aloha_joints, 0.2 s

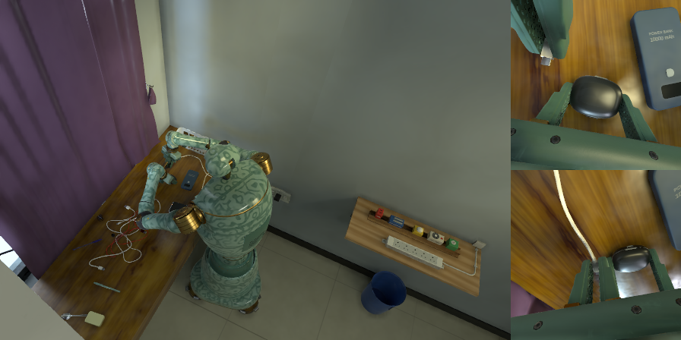R joints 71 8 -55 68 97 -113 -11, 581 -16 318, -1 24 -97, -99 -10 -2, 10. L joints 56 20 -55 89 90 -93 -5, 522 21 270, 5 -47 -88, -99 -10 0, 63. Torso joints 248. Base. Camera -570 743 2120, 35 -50 -80, -71 -69 12
[0.984, 0.354, -0.961, 1.558, 1.565, -1.616, -0.094, 0.57, 1.243, 0.131, -0.967, 1.186, 1.691, -1.968, -0.200, 0.09, 0.248, 0.000, 0.000, 0.000]

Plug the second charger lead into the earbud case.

[0.973, 0.347, -0.965, 1.541, 1.546, -1.605, -0.110, 0.48, 1.246, 0.129, -0.966, 1.180, 1.693, -1.969, -0.203, 0.05, 0.247, 0.000, 0.000, 0.000]
